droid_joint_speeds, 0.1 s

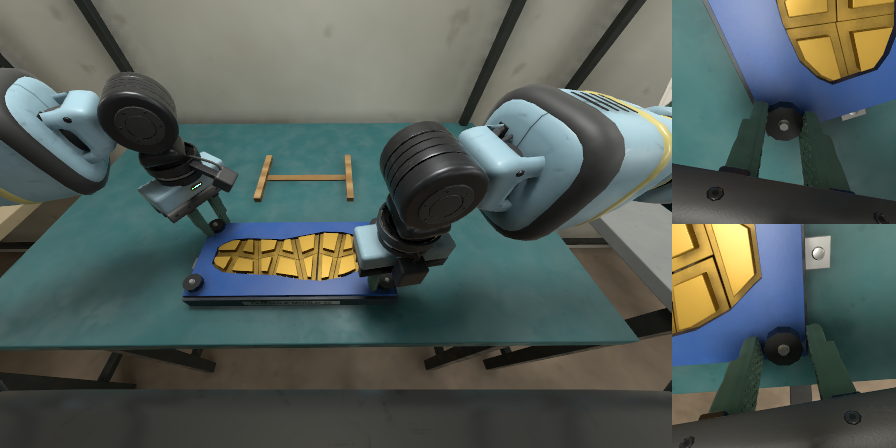R joints 128 29 -89 127 97 -90 89, 364 -81 52, 0 -1 -100, 15 -99 1, 36. L joints 125 50 -88 113 94 -94 -60, 476 230 53, -1 0 -100, -84 54 1, 26. Torso joints 343. Base. Head 0 52. Camera 211 0 387, 62 0 -78, 0 -100 0

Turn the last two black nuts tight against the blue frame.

[0.00, 0.00, 0.00, 0.00, 0.00, 0.00, -0.01, 0.67, 0.00, -0.01, 0.00, -0.01, 0.00, 0.00, 0.00, 0.63, 0.000, 0.000, 0.000, 0.00, 0.00, 0.00]
